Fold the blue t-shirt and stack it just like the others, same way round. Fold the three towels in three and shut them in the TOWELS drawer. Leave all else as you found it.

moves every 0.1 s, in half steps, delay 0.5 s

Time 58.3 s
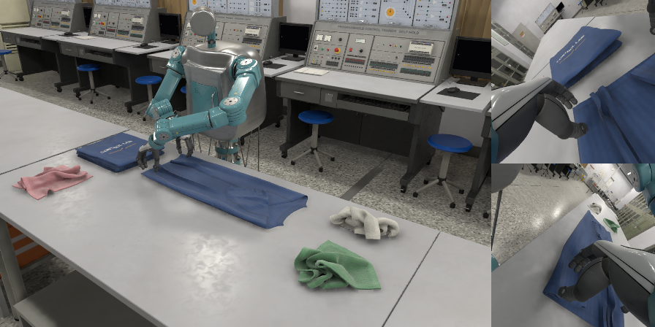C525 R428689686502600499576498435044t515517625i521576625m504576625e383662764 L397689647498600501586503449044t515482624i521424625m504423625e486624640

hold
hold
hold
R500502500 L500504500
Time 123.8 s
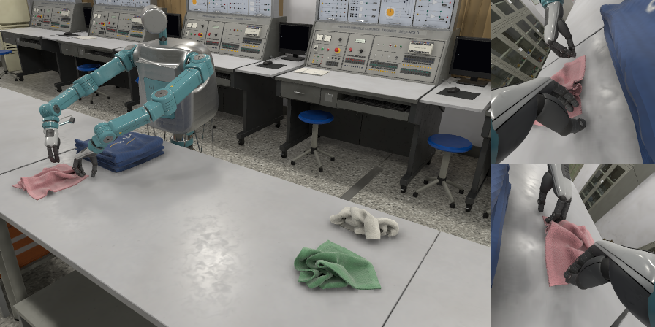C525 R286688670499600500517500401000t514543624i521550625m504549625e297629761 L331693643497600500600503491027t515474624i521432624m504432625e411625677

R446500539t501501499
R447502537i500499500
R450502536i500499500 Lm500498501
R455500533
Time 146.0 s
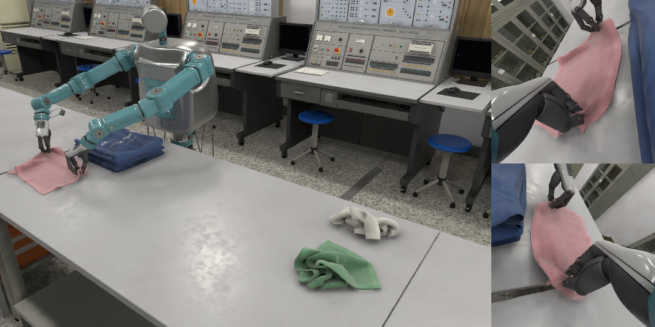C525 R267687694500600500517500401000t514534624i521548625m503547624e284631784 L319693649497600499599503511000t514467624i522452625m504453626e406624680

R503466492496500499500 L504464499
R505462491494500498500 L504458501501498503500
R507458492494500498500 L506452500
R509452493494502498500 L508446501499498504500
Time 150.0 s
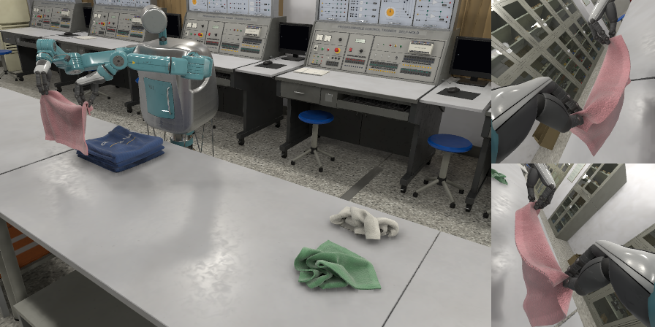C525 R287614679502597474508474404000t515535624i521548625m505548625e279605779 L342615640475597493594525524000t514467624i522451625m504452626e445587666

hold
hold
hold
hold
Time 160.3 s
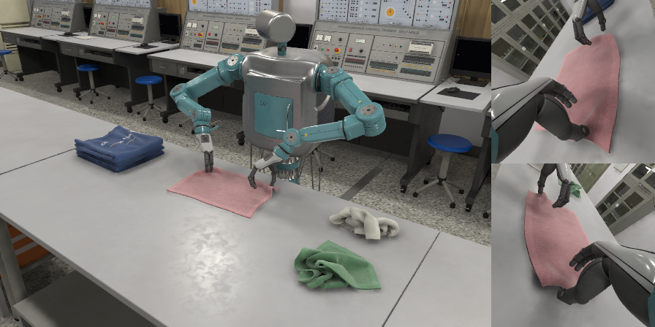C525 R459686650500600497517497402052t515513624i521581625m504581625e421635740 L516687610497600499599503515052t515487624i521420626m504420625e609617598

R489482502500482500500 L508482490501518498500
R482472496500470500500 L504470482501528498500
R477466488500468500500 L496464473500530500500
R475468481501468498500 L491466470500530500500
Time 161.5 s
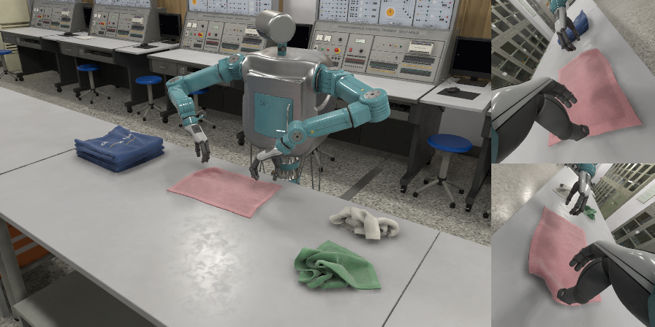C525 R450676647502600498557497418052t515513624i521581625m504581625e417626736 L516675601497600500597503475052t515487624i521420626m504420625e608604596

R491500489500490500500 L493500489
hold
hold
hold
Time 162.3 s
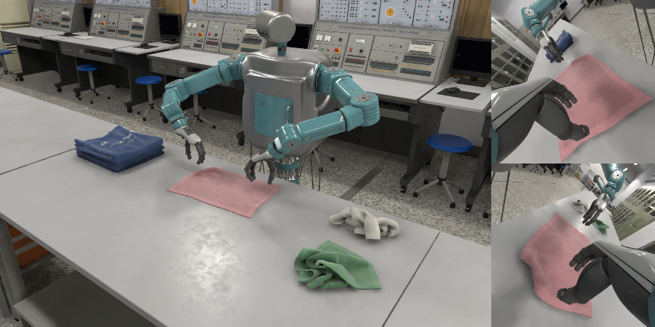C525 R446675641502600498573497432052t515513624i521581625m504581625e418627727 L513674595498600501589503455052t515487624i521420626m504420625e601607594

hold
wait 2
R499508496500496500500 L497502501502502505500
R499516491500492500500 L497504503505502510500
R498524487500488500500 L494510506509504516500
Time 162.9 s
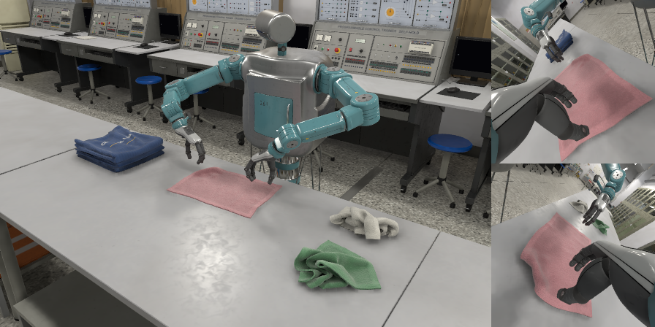C525 R446674642502600498573497432052t515513624i521581625m504581625e418627727 L513674595498600501589503455052t515487624i521420626m504420625e601607594

R497532484500484500500 L490512509512504521500
R496540486500482500500 L488514511513504524500e508534507
R498546489500480500500 L486514510514504526500e507538509
R499548491500486500500 L487514508514504528500e507542511
R499546496500492500500 L489512509512504525500
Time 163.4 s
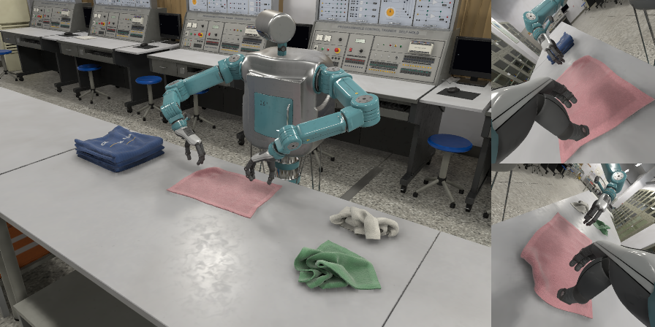C525 R445677640502600498577497436052t515513624i521581625m504581625e419628724 L512675596491599505588511453052t515487624i521420626m504420625e602610595

R499536497500496500500 L491508507511502518500
R500526500 L494506504508502513500
R500514500499498502500 L497504503
hold
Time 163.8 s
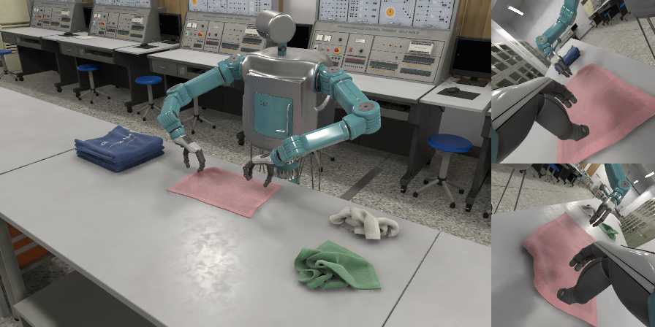C525 R445687637503600499584497446052t515513624i521581625m504581625e422632718 L508678598473595515582531453052t515487624i521420626m504420625e604618597

R500500500500500500500
L500500500
hold
R500502500
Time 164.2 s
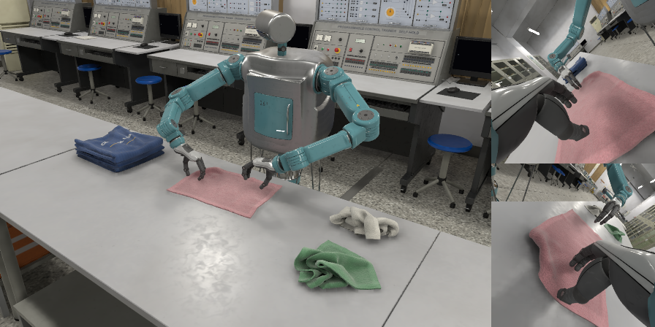C525 R445693637503600499586497448052t515513624i521581625m504581625e423635717 L507679599463591521578542454052t515487624i521420626m504420625e604624598

R500506500
R500510500
R500510500
R500512500
hold
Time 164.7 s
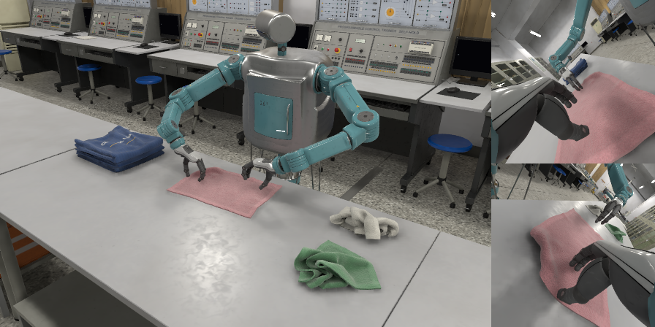C525 R445693637503600499586497448052t515513624i521581625m504581625e424635717 L507679599464591521578542454052t515487624i521420626m504420625e604624598

Ri500499500
hold
Rt499501501
Rm500500501
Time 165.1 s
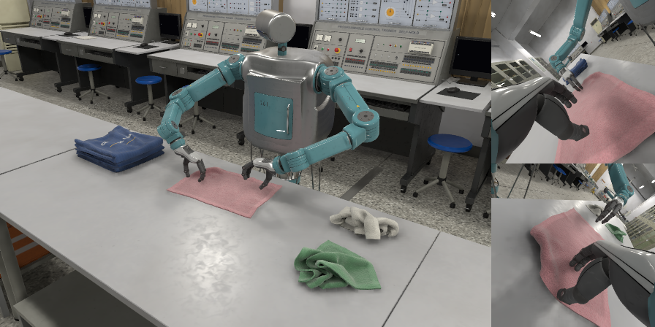C525 R445693637502600499586497448053t515513624i521581625m504580625e424635717 L507679599463591521578542454052t515487624i521420626m504420625e604624598

R499510502t499503500i500497500m500498500
Rt500505500i500495500m500495500
R499510502i500495500m500495500
R499508502i500495500m500495500
Rt500505500i500495500m500495500
Ri500495500m500495500
Rt500505500i500495500m500495500
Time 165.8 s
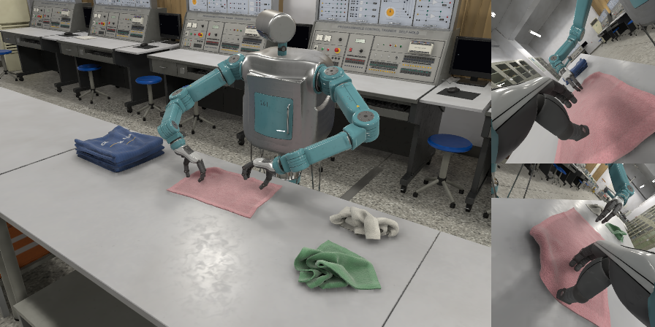C525 R445693637502600499586498448050t516513624i521578625m504579625e424635717 L507679600464591521578542454052t515487624i521420626m504420625e604624598

Rt500505500i500495500m500495500
Rt500505500i500495500m500495500
R502510501t500506500i500495500m500495500
Rt500506500i500494500m500495500
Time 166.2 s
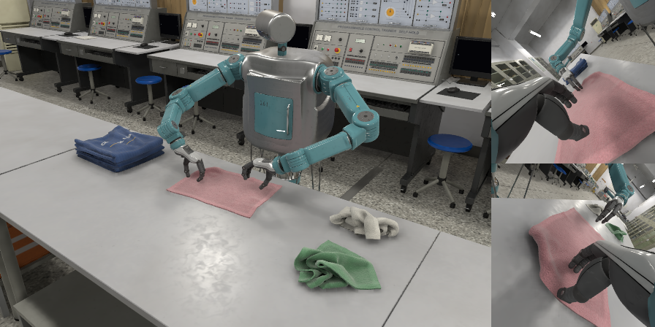C525 R445693637502600499586498448042t516515625i521573625m504573625e424635717 L507679599464591521578542454052t515487624i521420626m504420625e604624598

Rt500506500i500494500m500495500
R499510502t500507500i500494500m500495500
Rt500507500i500494500m500495500
Rt500507500i500494500m500495500
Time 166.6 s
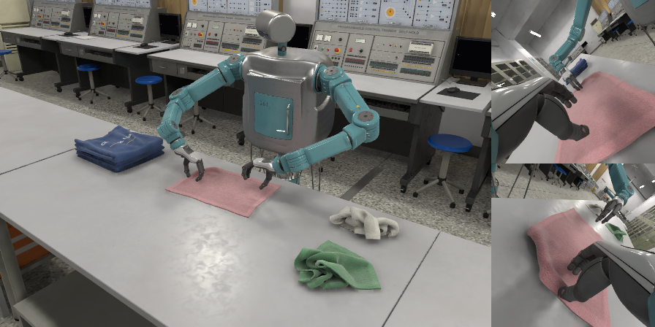C525 R445693637502600499586498448035t515517625i521568626m504568625e424635717 L507679599464591521578542454052t515487624i521420626m504420625e604624598

Rt500508499i500493499m500495500
R501508503t500508499i500493499m500495500
Rt500507500i500493500m500495500
R499508502t500506500m500495500
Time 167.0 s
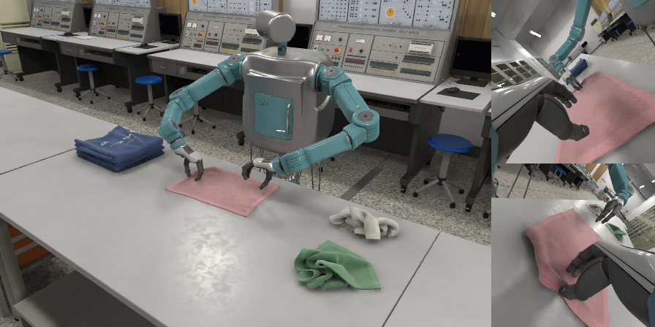C525 R445693637502600499586498448025t515521625i521562626m504562625e424635717 L507679599464591521578542454052t515487624i521420626m504420625e604624598

R499510502t500505500i500494499m500495500
Rt500507500i500494498m500495500
Rt500503499m500495499
R499510502t501509498i499494498m500498499
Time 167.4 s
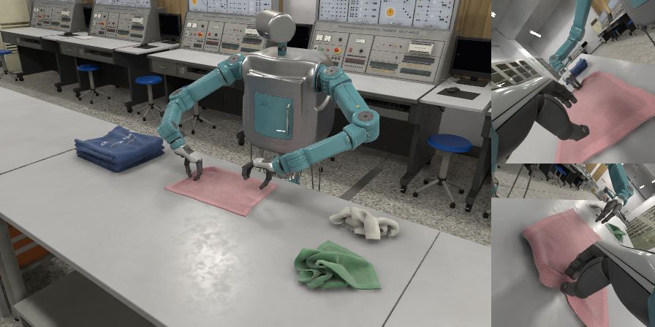C525 R445693637502600499586497448010t515529624i521554626m504555625e424635717 L507679599464591521578542454052t515487624i521420626m504420625e604624598

Rt502523492i498485494m500493496
Rt504535486i496478489m501490494
Rt504538482i495476487m501488493
Ri493480489
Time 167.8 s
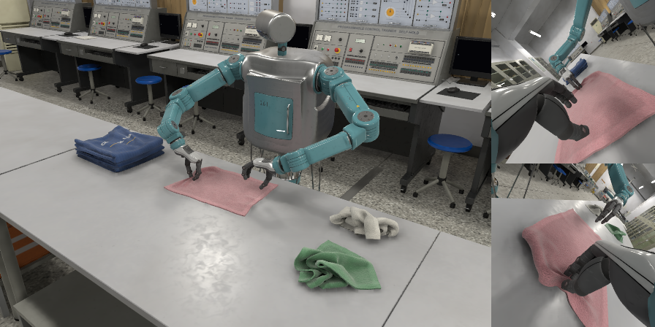C525 R445693637502600498586497448005t515531625i522551626m504551626e424635717 L507679599463591521578542454052t515487624i521420626m504420625e604624598

Rt505537483i495478488
Ri496476487
Rt506537483
hold
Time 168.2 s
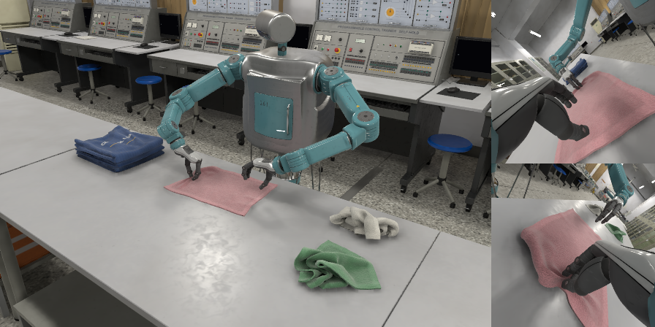C525 R445693637502600499586497448001t514533625i523548625m505549625e424635717 L507679599464591521578542454052t515487624i521420626m504420625e604624598

Rm502488494
hold
L498504499
Rt506538483 L493524502
L488544504
L488554504
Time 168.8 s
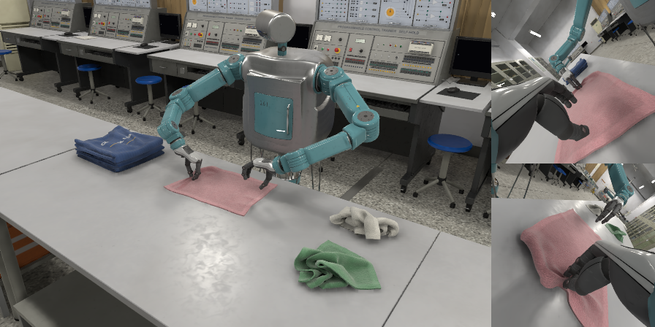C525 R445693637502600499586497448000t513533624i522548625m503549625e424635717 L507679599464591521578542454052t515487624i521420626m504420625e604624598

Rt506538482m503488494 L488550504
L492532504
hold
Rt506538482m501487493
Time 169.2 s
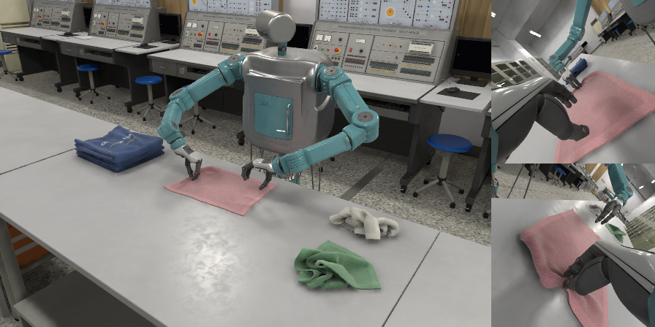C525 R445693637502600499586497448000t513533625i522548625m502548625e424635717 L505684600464591521578542454052t515487624i521420626m504420625e602626599

hold
R498500499500500500500 L500506500502500501500t500502500
R500496500501500503500 Lt500503500
R502494501504500506500
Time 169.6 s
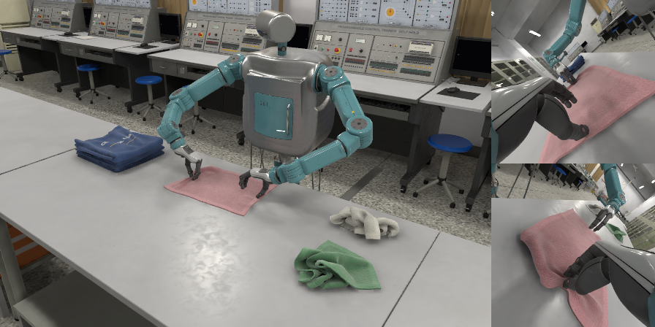C525 R445693637502600498586497448000t513534625i522548625m505549625e424635717 L504690601463591521578542454050t515485624i521420626m504420625e600630600

R503486499506500506500 Lt500504501
R505480498506500506500
R506476496506500508500 L500506500t500504501
R506472496505500510500
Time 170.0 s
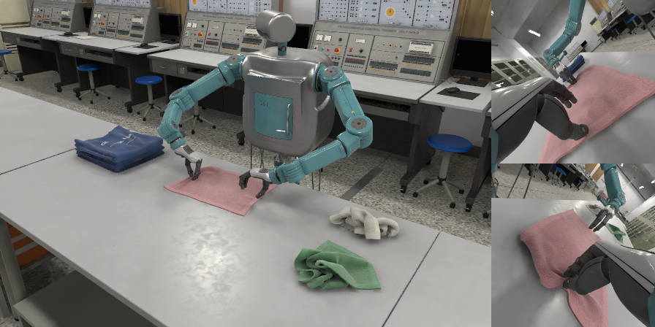C525 R445693637502600499586498448000t513533625i522548625m503549625e424635717 L504690601464591521578542454050t515485624i521420626m504420625e600630600

R510470495506500513500 Lt500505500
R511470491510500514500
R517468489511500517500
R522466484512500521500 Lt500506500
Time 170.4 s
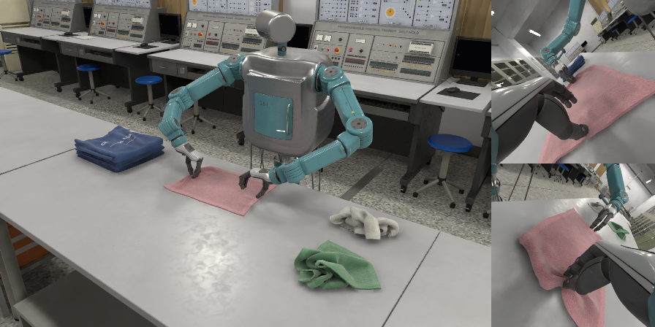C525 R445689637496600503586505448000t513533625i522548625m503548625e423632715 L504690601464591521578542454050t515485625i521420626m504420625e600630600

R527470484515500524500
R532474481517500525500
R535482478518500527500
R538488475519500530500 Lt499506500
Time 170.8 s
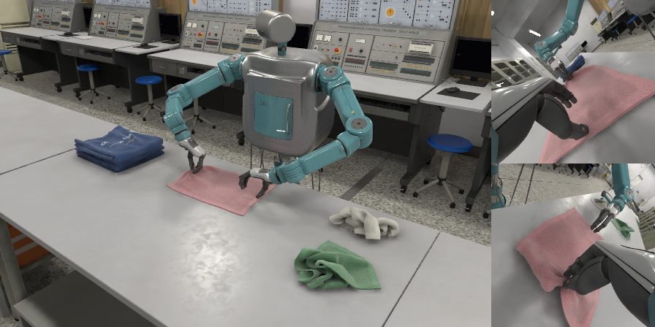C525 R448682635486599509584517449000t513533625i521548625m503548625e423628710 L504690601464591521578542454050t515485624i521420626m504420625e600630600

R540500476519500532500
R540510476517498531500
R535518478516498529500
R530522481514500526500 Lt499507501
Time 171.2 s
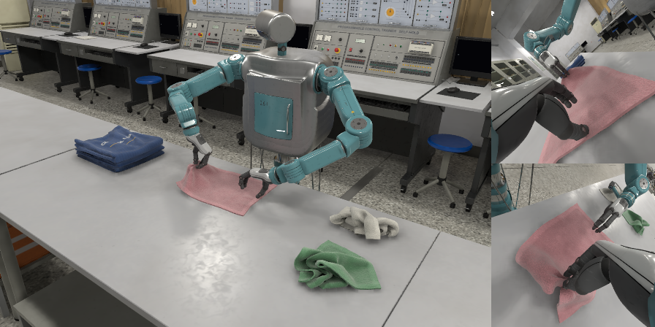C525 R452677633470594519580535452000t513533625i521548625m503548625e427622699 L504690601464591522578542454051t515486624i521420626m504420625e600630600

R527526484514500522500e556496454
R522528486511500518500
R514528490507500515500t506540481
R510528495507500511500 Lt499507500
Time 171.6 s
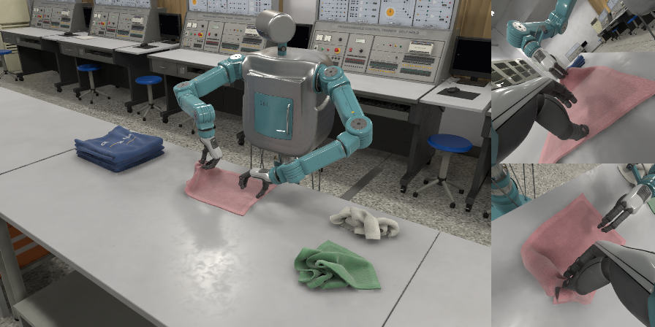C525 R460677628450581530570558459000t513532625i521547625m504547625e438620684 L504690601464591522578542454051t515486624i521420626m504420625e600630600

R506522496506500508500
R503518497504500508500
R503516497502500505500 Lt499508499
R503514499502500505500
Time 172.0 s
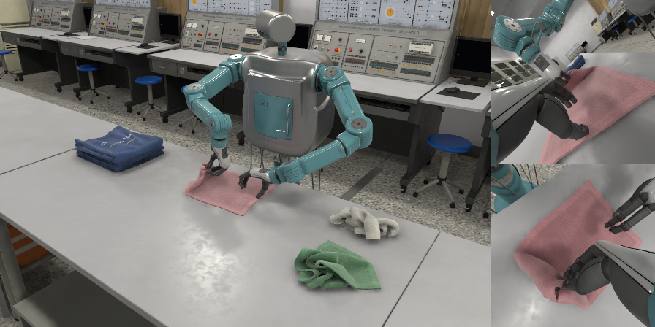C525 R464682625438569537560572464000t513532625i521547625m504547624e449620676 L504690601463591522578542454051t515486625i521420626m504420625e600630600

R503512499
R501510498501500503500
R499508497
hold
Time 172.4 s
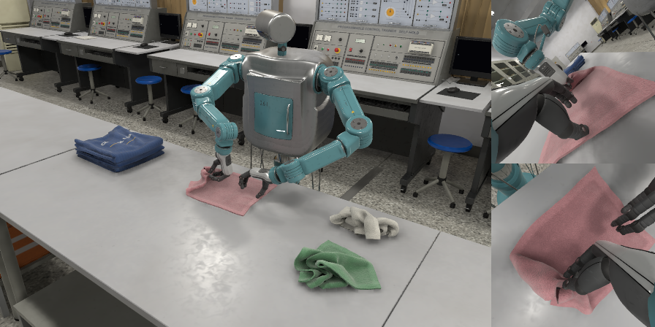C525 R465686625434564540555577467000t513532625i521547625m504547624e454622673 L504690601464591522578542454051t515486625i521420626m504420625e600630600

hold
hold
R494488504498498495500 L503508499
R486476510495500490500 Lt499508501
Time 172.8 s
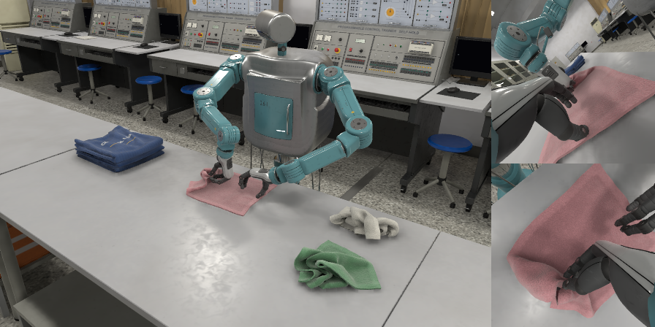C525 R466688625433562541553578468000t513532625i521547625m504547624e456623673 L504690601463591522578542454052t515487624i521420626m504420625e599630600

R479472512492500487500 L503510499
R480472510492500487500
R480474510492500487500
R480476510493500485500 L503512499
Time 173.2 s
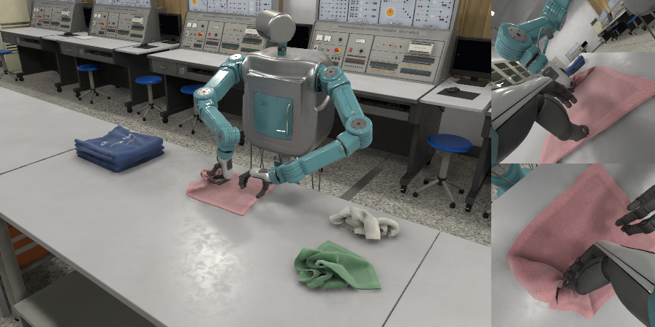C525 R466688625434563540555577468000t513532625i521547625m504547624e455622673 L504690601463590522578543454051t515486624i521420626m504420625e599631600

R478476509491500484500 L503514499501498498500
R476478509491500484500 Lt499510500
R473480510489500482500 L503514499
R473486510488500479500
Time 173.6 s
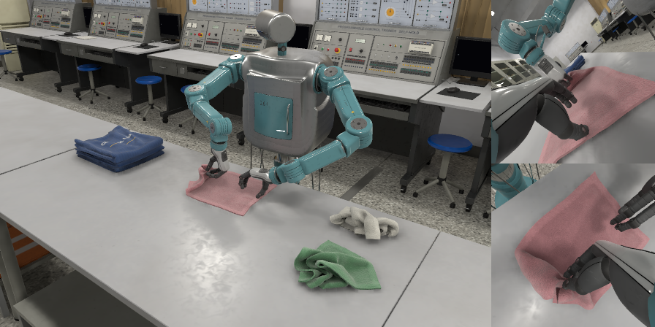C525 R461681628441573535563568463000t513532625i521547625m504547625e444620679 L504690601463591522578542454051t515486625i521420626m504420625e600630600

R470494509486500480500 L502514501500498500500
R466500505486500480500 L501514504500496500500t499511500
R456506498484500480500e470504543 L499516510500492500500
R448512491483498481500 L495516515502490501500t500511500
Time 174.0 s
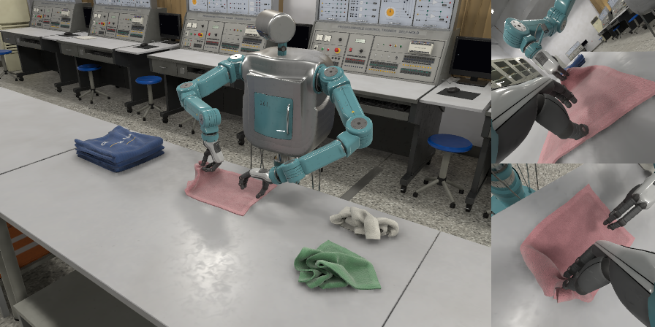C525 R457677629450581529570558459000t513532625i521547625m504547625e435619687 L504690601464591521579542455050t515485625i521420626m504420625e600630600

R443516482481498481500 L492516523502490501500
R445518475479500480500 L488518528502490501500t503508500
R452516469479500482500 L488518530504490501500t506505500
R461514465479498487500 L490518530504488501500t508504500
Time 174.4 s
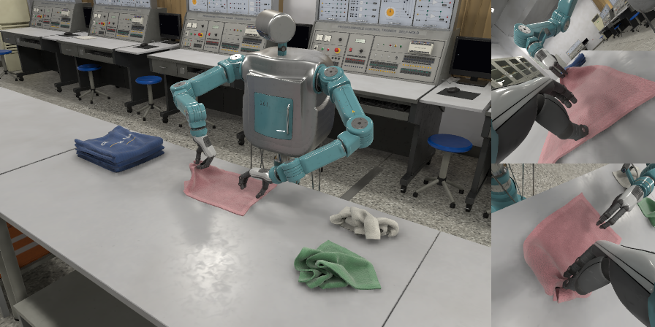C525 R450677630463591520578542453000t513533625i521548625m503548625e428621697 L503690601464591519580541457052t514487624i521420626m504420625e601630600

R469512462481498489500 L490518528504486501500t509502501
R473512461482498490500 L490516528504486501500t510502501
R473510463484498490500 L490516530506488502500t511502501
R475508462484498492500 L489516532505486504500t511503501
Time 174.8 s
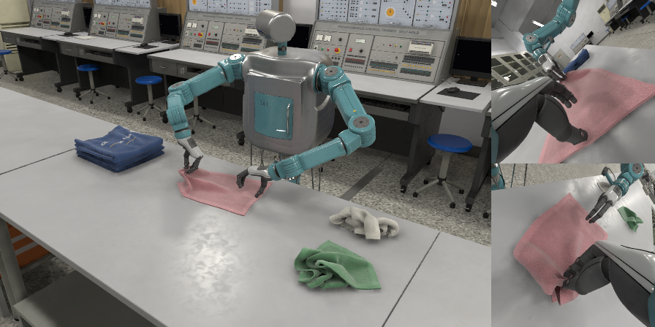C525 R439681624477597504583522448000t513533625i521548625m503548626e426624702 L501690605462591515584540464056t509491624i521420626m504420625e602629600

R480504459486498497500 L489516532503486503500
R487504457487498500500 L489514532504486501500t509505501
R492502455487498500500 L486514533504486501500
R497504454489498501500 L488512536504486501500
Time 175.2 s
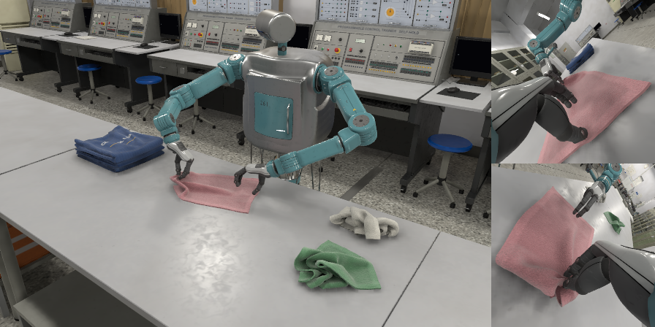C525 R434683617483598493585510448000t513533625i521548625m503548626e428627699 L499690609461591512587540471053t512488624i521420626m504420625e602627599

R500502456490500503500 L488512536504486501500t505508501
R504502457490500505500 L489512532504486501500
R505502460492500506500 L491512531502486501500t504509500
R509504461492500506500 L492514529502486501500
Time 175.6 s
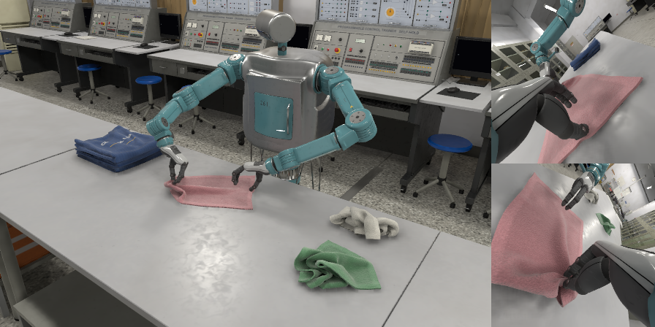C525 R431684606486597482586503449000t513533625i521548625m503548626e433627693 L495690614459591507589541482049t517484624i521420626m504420625e598621596

R511504462492500506500 L493514527502488501500t503510500
R514504467492500506500 L493514527502488501500
R516502467492500506500 L492512525502488501500t503510501
R517504470494500506500 L492514525504488501500t503511501
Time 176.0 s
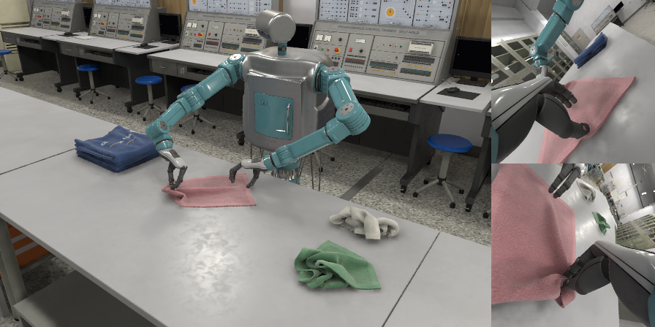C525 R432684597483595476586502449000t513533625i521548625m503548626e440625685 L493690620459591503591541491050t517485624i521420626m504420625e589614594

R518502472494500506500 L492514523504488501500
R519502475494500504500 L496516524502488501500
R518504479492500504500 L495516521502490501500
R519504481 L495516521502490501500
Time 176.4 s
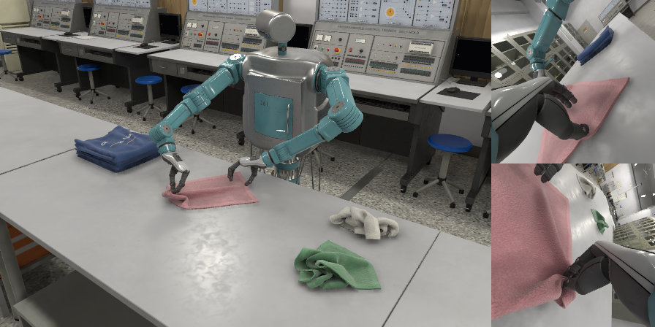C525 R435685590479593470586503449000t513533625i521548625m503549626e447623678 L491690624459591499591541499051t515486624i521420626m504420625e583612594

R518504485495500502500 L495516520504490501500t507510500
R520502484494500504500 L498516518504492501500t508510500
R519506488 L499516516502492501500
R519504488495500502500 L496514518501492503500t509510500
